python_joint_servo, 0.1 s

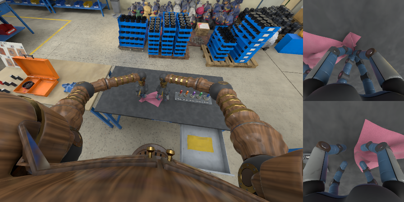R joints 16 65 -105 70 69 -72 19, 692 -23 843, -3 -7 -100, 74 67 -7, 68, tips 0 -44 179, 44 0 179, 0 44 178, -44 0 179. L joints 41 59 -103 84 57 -79 3, 680 196 852, 1 6 -100, -67 74 4, 0, tips 0 12 177, 20 2 179, 2 -3 181, -10 2 181. Torso joints 515. Base. Camera 106 12 1743, 50 7 -86, 15 -99 0
right.servo_j([0.286, 1.134, -1.836, 1.220, 1.212, -1.265, 0.332])
right.gripper.move(0.068)
right.move_thumb(0.000, -0.044, 0.179)
right.move_index(0.044, 0.000, 0.179)
right.move_middle(0.000, 0.044, 0.178)
right.move_ring(-0.044, 0.000, 0.179)
left.servo_j([0.718, 1.035, -1.793, 1.473, 0.993, -1.371, 0.052])
left.gripper.move(0.000)
left.move_thumb(0.000, 0.012, 0.177)
left.move_index(0.020, 0.002, 0.179)
left.move_middle(0.002, -0.003, 0.181)
left.move_ring(-0.010, 0.002, 0.181)
torso.move(0.515)
base.move(0.000, 0.000, 0.000)

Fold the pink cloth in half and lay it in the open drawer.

right.servo_j([0.273, 1.124, -1.847, 1.192, 1.215, -1.244, 0.324])
right.move_index(0.044, 0.000, 0.180)
left.move_thumb(0.000, 0.000, 0.170)
left.move_index(-0.001, 0.000, 0.166)
left.move_middle(0.000, 0.020, 0.166)
left.move_ring(0.016, 0.000, 0.164)
